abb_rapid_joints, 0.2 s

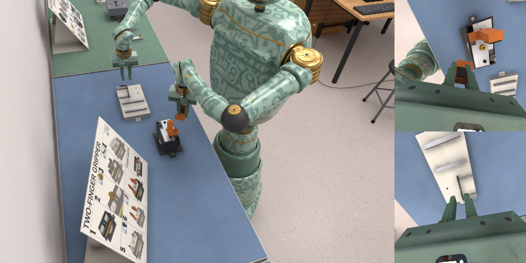R joints 92 79 -107 111 -123 86 -58, 381 -414 118, 1 0 -100, 92 -39 1, 20. L joints 79 4 -90 104 112 -114 -2, 331 -52 139, 0 1 -100, 66 -75 -1, 19. Torso joints 397. Base. Camera 948 716 1040, -47 -52 -71, -78 62 7
T_ROB_R: MoveAbsJ [92.5,78.9,-106.9,111.4,-122.5,85.5,-58.1], vmax, fine, tool0;
T_ROB_R: g_MoveTo 19.5;
T_ROB_L: MoveAbsJ [78.9,4.0,-90.3,103.8,112.1,-114.1,-1.8], vmax, fine, tool0;
T_ROB_L: g_MoveTo 19.3;
Set_torso [397.2];
Set_base [0.0,0.0,0.0];

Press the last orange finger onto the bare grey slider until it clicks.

T_ROB_L: MoveAbsJ [83.9,-0.8,-89.7,92.9,115.7,-111.6,10.0], vmax, fine, tool0;
T_ROB_L: g_MoveTo 0.3;
Set_base [0.0,-0.1,0.0];
